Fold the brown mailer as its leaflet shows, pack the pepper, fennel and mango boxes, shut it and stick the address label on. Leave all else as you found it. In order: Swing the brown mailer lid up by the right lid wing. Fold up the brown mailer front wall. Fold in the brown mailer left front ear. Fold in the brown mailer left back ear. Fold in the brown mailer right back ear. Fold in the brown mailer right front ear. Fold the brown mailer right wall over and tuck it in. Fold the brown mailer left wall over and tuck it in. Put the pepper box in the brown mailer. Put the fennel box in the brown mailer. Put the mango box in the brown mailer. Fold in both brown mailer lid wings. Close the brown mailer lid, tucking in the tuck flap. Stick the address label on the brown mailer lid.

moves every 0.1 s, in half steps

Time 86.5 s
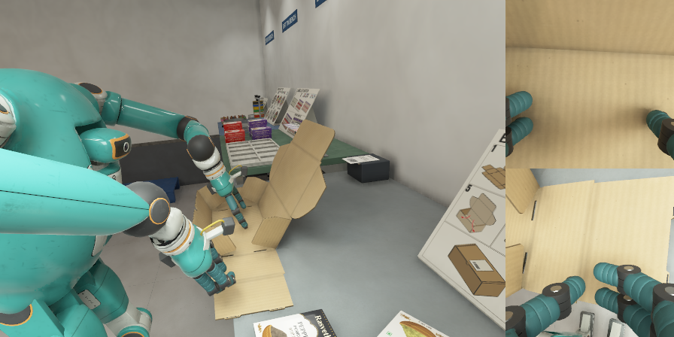C517 R474588365532581548532539413007t500488646i512511647m488511647e418500285 L482597445537592510514505401092t500555645i512446647m488445646e437539510

R483508457487488466500
R483508464489486468500 Lm500513502
R489508477493490477500
R493506488495494487500
R498504490496496491500
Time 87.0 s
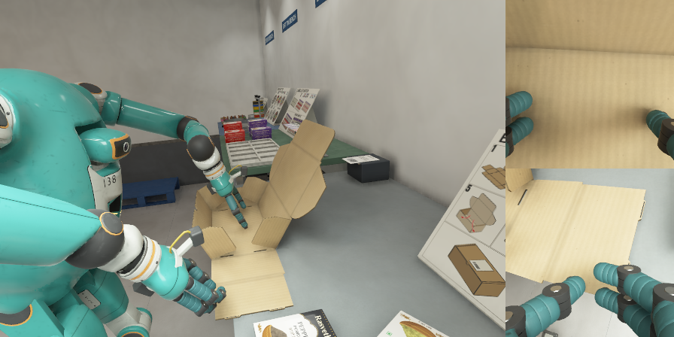C517 R470589357547575545546522414007t500488646i512511647m488511647e410497282 L482597445537592510514505401092t500555645i512446647m488446647e437539510

R498504490496496491500
R496506491496494491500 Lm500513501
R495506493497494493500 Lt500496501
R494506491497496493500
R496506489496494489500
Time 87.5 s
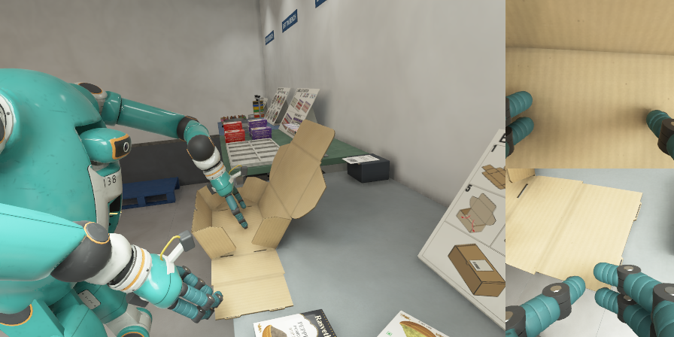C517 R469590354552572546552516416007t500488646i512511647m488511647e405500281 L482597445537592510514505401092t500555645i512446647m488446647e437539510

R493508483494492485500
R493506481496492484500
R493506481496494484500 Lm500512501
R493508481496494484500
R493508481494494485500
